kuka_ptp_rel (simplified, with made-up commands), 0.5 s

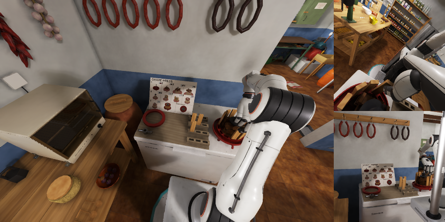R joints 17 33 79 -59 131 116, 519 -209 1055, -1 -1 -100, -100 -1 1, 9, tips 21 50 176, 34 80 178, 8 80 178, -14 61 79, -31 60 72. Torso joints 569. Base. Head 12 46. Camera 21 172 1637, 68 14 -72, 20 -98 0

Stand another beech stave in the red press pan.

PTP_REL {A1 0.02, A2 0.42, A3 0.33, A4 0.83, A5 -1.24, A6 0.95}
GRIP(0.0)
